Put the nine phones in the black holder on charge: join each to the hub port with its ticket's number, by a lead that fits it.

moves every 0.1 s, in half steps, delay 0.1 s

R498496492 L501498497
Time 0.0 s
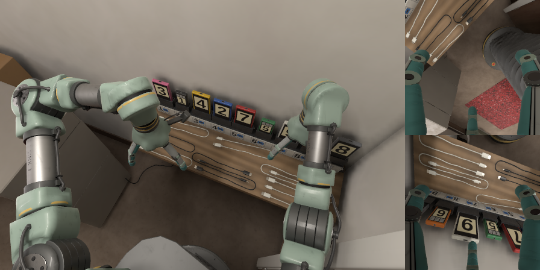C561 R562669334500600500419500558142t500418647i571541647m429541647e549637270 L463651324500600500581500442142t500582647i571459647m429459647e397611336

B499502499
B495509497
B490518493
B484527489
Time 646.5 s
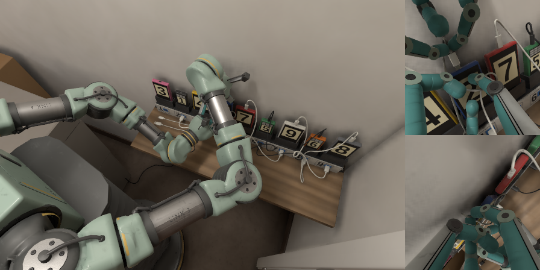C561 R510666384524588542469548418012t500527599i508501642m492501641e512632294 L510681378572499569568483429010t500500647i516490608m483490609e413644362

hold
hold
R499496498 Lt500502501
hold
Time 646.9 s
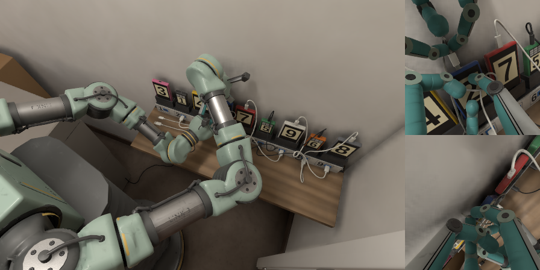C561 R510666384524588542469548418013t500527599i508501642m492501641e512632294 L510681378572499569568483429010t500500647i516490608m483490609e413644362

hold
hold
hold
Lt500502500
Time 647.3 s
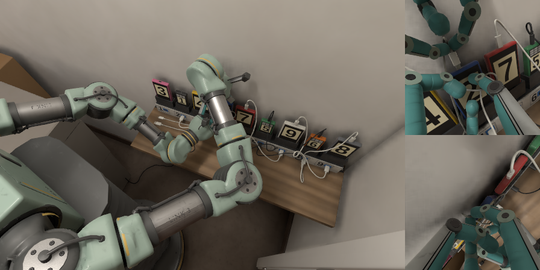C561 R510666384524588542469548418012t500527599i508501642m492501641e512632293 L510681378572499569568483429010t500500647i516490608m483490609e413644362

hold
R498500501
Lt500501501
R497504499 Lt500500501
R497506499
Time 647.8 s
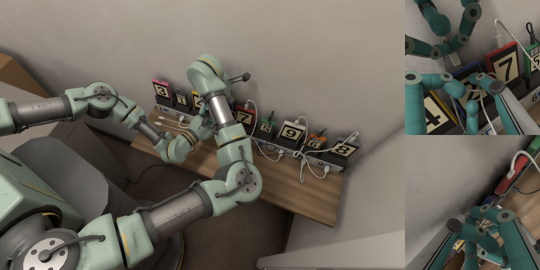C561 R510666384524588542469548418013t500527599i508501642m492501641e512632293 L510681378572499569568483429010t500501647i516490608m483490609e413644362

R497508499
R497510499 Lt500500501
R496512497
R496516497
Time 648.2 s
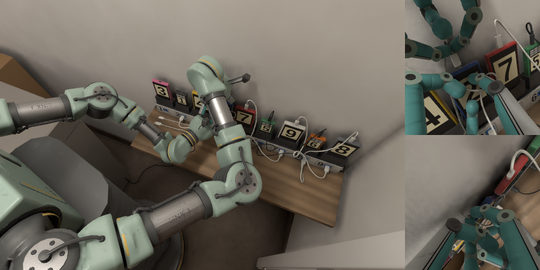C561 R510667384525587542469548418012t500527599i508499641m492499640e512633293 L510681378572499569568482429010t500500647i516490608m483490609e413644362

R495518498
R496518497t500500499
R496518497
Ri491503497m509504497
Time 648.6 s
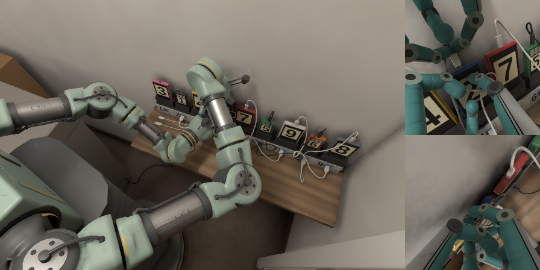C561 R510668383525587542469549418013t500527598i508497640m492497639e512633293 L510681378572499569568482429010t500500647i516490608m483490609e414644362

Ri491504498m509505498
Rt500500501 Lt500500499
hold
Lt500499499
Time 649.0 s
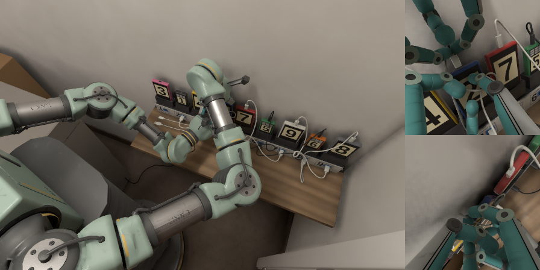C561 R510668383525587543469549418013t500527599i507497640m492497639e512634292 L510681378572499569568483429010t500501647i516490608m483490609e414644362

hold
hold
R496514497
R496516497
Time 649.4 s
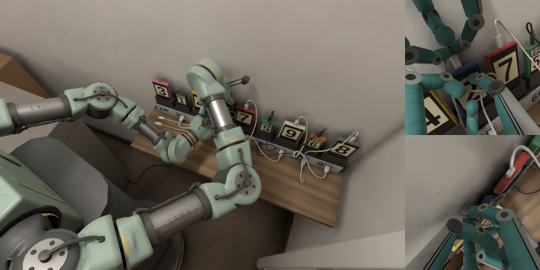C561 R510668383525587543469549418013t500527599i507497640m492497639e512634292 L510681378572499569568483429010t500501647i516490608m483490609e414644362

R496520497 Lt500498500
R496526497
R496530497
R496530497
